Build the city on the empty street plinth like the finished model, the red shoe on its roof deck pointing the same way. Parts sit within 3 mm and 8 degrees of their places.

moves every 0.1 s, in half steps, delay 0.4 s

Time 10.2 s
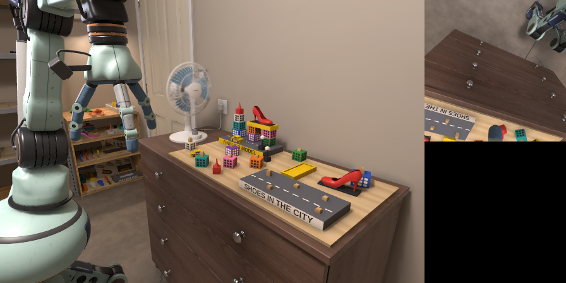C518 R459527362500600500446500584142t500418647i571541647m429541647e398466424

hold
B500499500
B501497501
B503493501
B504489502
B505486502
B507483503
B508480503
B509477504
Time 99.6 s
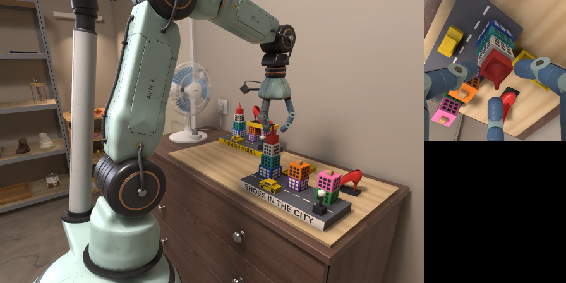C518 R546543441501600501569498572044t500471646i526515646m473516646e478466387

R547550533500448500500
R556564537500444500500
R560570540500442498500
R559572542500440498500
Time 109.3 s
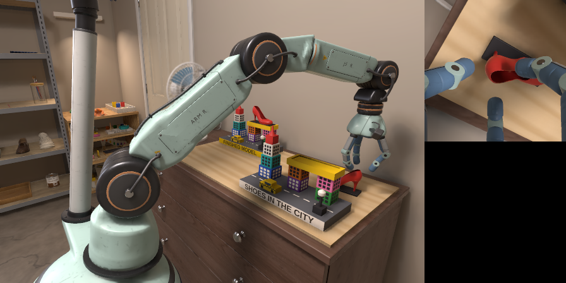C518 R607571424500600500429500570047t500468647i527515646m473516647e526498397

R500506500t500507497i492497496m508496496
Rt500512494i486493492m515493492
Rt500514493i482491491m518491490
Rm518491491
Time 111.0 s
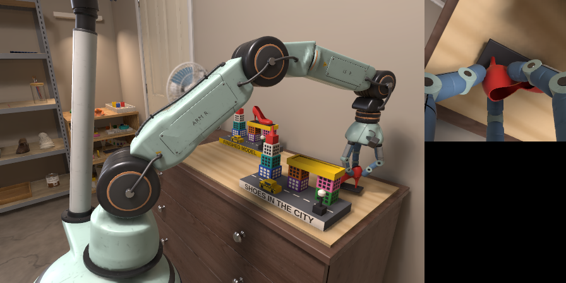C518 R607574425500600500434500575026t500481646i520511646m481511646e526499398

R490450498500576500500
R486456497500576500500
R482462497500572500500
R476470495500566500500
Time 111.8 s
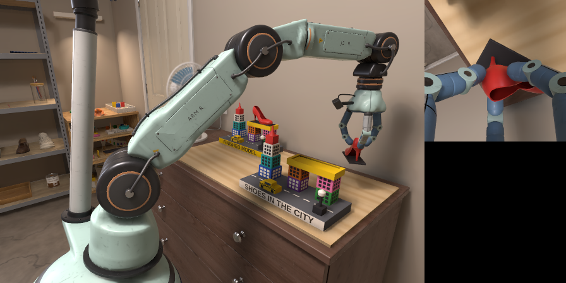C518 R604552424501600500536500593026t500481646i519511646m481511646e522493396

R445490489500576502500
R441492489500578500500
R439492488502578500500
R439494488502576500500
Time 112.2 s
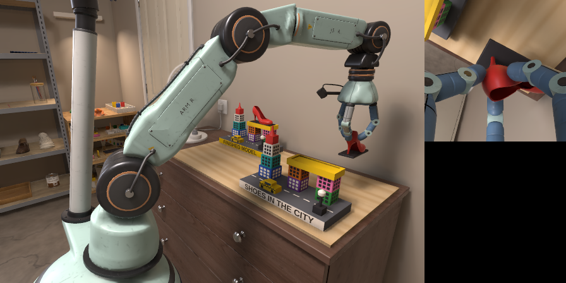C518 R596547423501600500579499561026t500481646i519511646m481511646e513485394

R439494488500576502500t500511496m519492491
R439494488500576502500
R439494488500578500500
R441494489502576500500
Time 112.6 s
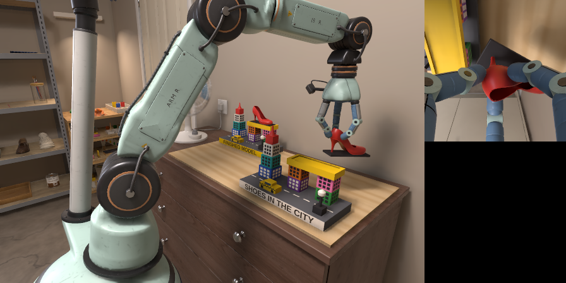C518 R584545420501600501600499507026t500481646i519511646m480511647e501476391

R449496490502566502500
R459496492500552502500
R478498496500530500500
R492498498500510500500
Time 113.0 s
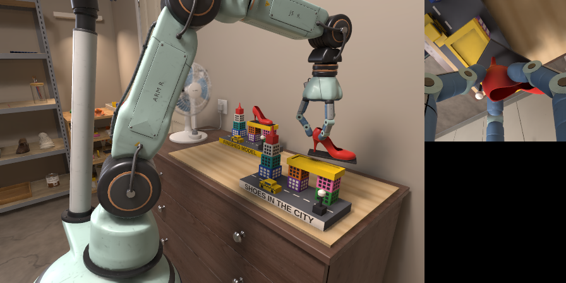C518 R572544418501600501591499458026t500481646i519512646m481511647e489469388

hold
R502500500m520493490
hold
hold
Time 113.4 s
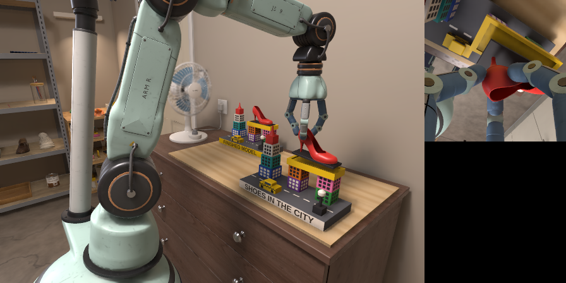C518 R561543416502600501562500422026t500481646i519512646m481511647e480466385

R503510515488498500500
R508520530476496499500
R509520528480498498500
R503514515490500498500
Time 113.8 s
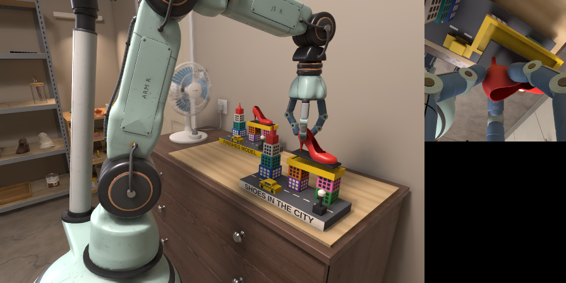C518 R561543416501600501562500421026t500482646i519512646m481512647e481466385

R499510504t500505498i486496495m514495494
R500508502
R501506506i485495494m516494493
R500502508i485494493
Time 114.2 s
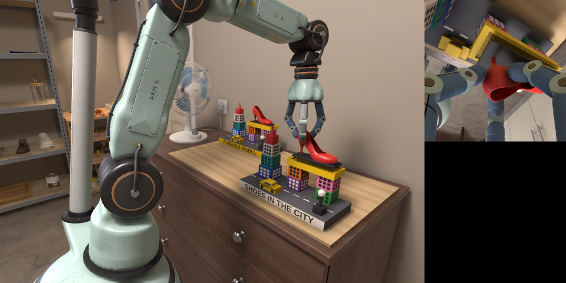C518 R563546420502599489563490423026t500482646i519512646m481512647e485468389

R502500502504500501500
R503500496508500502500
R501502494510500502500
R501502494510498500500
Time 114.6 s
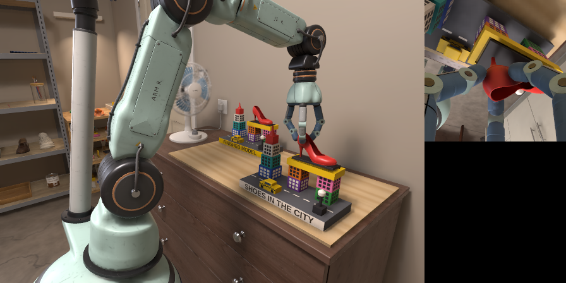C518 R563548421502599488563489423027t500481646i520512647m481512647e486469390

R499502494509498498500t500506497i484494492m517494492
R497504493507500495500t500507497i483494492
R495504493507500495500
R497502493507500495500
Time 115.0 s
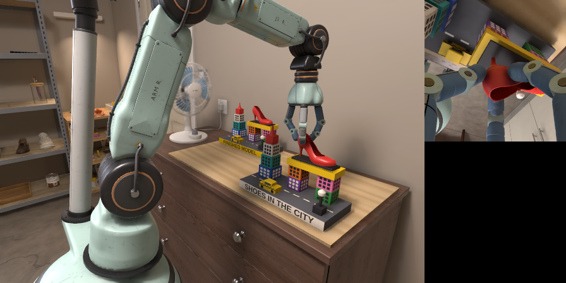C518 R563548421501600492563493423027t500481646i520512647m481512647e486469389

Rt500508497m518494492
Rt500510496i481493491m519493491
R500504500500500500500i480493491
hold
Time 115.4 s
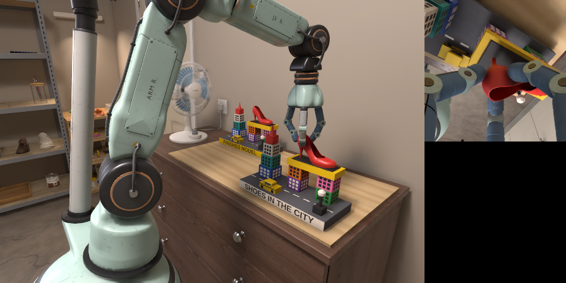C518 R563549420503600498563496423027t500481646i519512646m481512647e483467387

Rt500508497i485495494m515495494
Rt500502499i495498498m505498498
Rt500499500i501500500m499500500
Rt500497500i502502500m497502500
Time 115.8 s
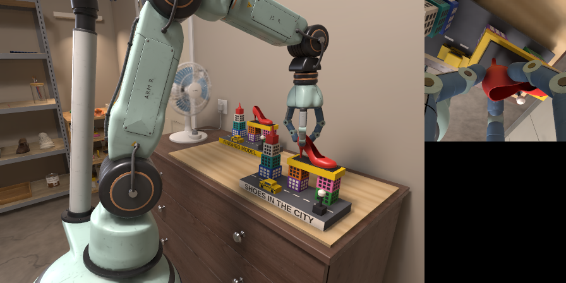C518 R562549420505600500563497423026t500481646i520511646m481512646e482467386

Rt500495500i504503500m496503500
Rt500490500i506505500m493504500
Rt500492500m495502500
Rt500496500i502501500m498501500
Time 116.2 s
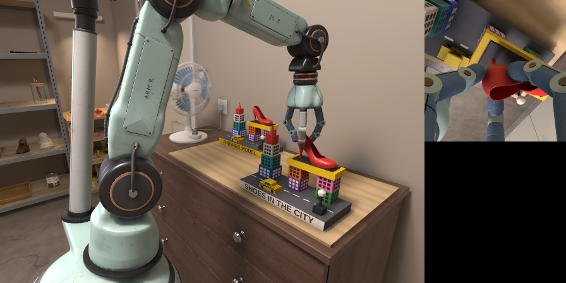C518 R562549420505600500563497423029t500480647i521511647m480512646e482467386

R500496500
R500482500i499499500
R502466500t500494500i505502500m495503500
R506454499500500502500t500482500i515509500m484509500
